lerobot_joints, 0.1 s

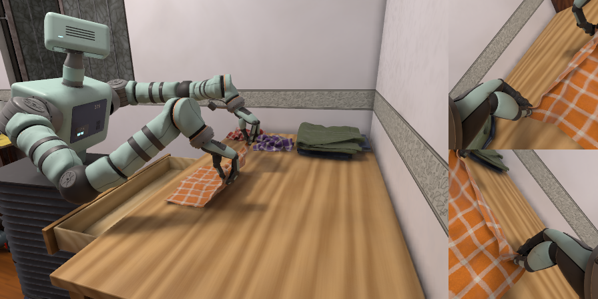R joints 69 38 -15 86 71 -109 57, 692 -217 855, 1 0 -100, 99 10 1, 0, tips 14 35 104, 18 46 106, 5 43 105. L joints 103 33 -62 63 85 -79 59, 722 14 888, 2 -1 -100, -95 31 -2, 0, tips 12 -36 105, 18 -41 105, 3 -37 105. Torso joints 115. Base. Camera 843 -876 1160, -22 93 -31, 98 21 -4
{"right_j1.pos": 68.8, "right_j2.pos": 37.9, "right_j3.pos": -14.6, "right_j4.pos": 86.1, "right_j5.pos": 70.5, "right_j6.pos": -108.8, "right_j7.pos": 57.0, "right_grip.pos": 0, "right_thumb_x.pos": 14.5, "right_thumb_y.pos": 35.0, "right_thumb_z.pos": 103.9, "right_index_x.pos": 18.3, "right_index_y.pos": 46.0, "right_index_z.pos": 105.8, "right_middle_x.pos": 4.7, "right_middle_y.pos": 42.6, "right_middle_z.pos": 104.8, "left_j1.pos": 102.6, "left_j2.pos": 32.7, "left_j3.pos": -62.2, "left_j4.pos": 63.4, "left_j5.pos": 85.0, "left_j6.pos": -78.9, "left_j7.pos": 58.7, "left_grip.pos": 0, "left_thumb_x.pos": 12.3, "left_thumb_y.pos": -35.8, "left_thumb_z.pos": 104.5, "left_index_x.pos": 18.0, "left_index_y.pos": -41.3, "left_index_z.pos": 105.3, "left_middle_x.pos": 3.5, "left_middle_y.pos": -37.3, "left_middle_z.pos": 105.2, "t1.pos": 115.2, "forward.pos": 0.0, "left.pos": 0.0, "turn_left.pos": 0.0}

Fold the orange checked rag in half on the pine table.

{"right_j1.pos": 67.3, "right_j2.pos": 38.8, "right_j3.pos": -14.2, "right_j4.pos": 89.8, "right_j5.pos": 72.4, "right_j6.pos": -111.3, "right_j7.pos": 59.6, "right_grip.pos": 0, "right_thumb_x.pos": 17.0, "right_thumb_y.pos": 64.2, "right_thumb_z.pos": 87.6, "right_index_x.pos": 15.7, "right_index_y.pos": 23.9, "right_index_z.pos": 93.8, "right_middle_x.pos": 3.7, "right_middle_y.pos": 33.9, "right_middle_z.pos": 99.9, "left_j1.pos": 101.2, "left_j2.pos": 36.1, "left_j3.pos": -62.9, "left_j4.pos": 72.4, "left_j5.pos": 82.0, "left_j6.pos": -79.5, "left_j7.pos": 64.9, "left_grip.pos": 0, "left_thumb_x.pos": 17.4, "left_thumb_y.pos": -67.4, "left_thumb_z.pos": 86.1, "left_index_x.pos": 14.8, "left_index_y.pos": -20.0, "left_index_z.pos": 93.4, "left_middle_x.pos": 4.6, "left_middle_y.pos": -26.7, "left_middle_z.pos": 98.4, "t1.pos": 115.2, "forward.pos": 0.1, "left.pos": 0.0, "turn_left.pos": 0.0}
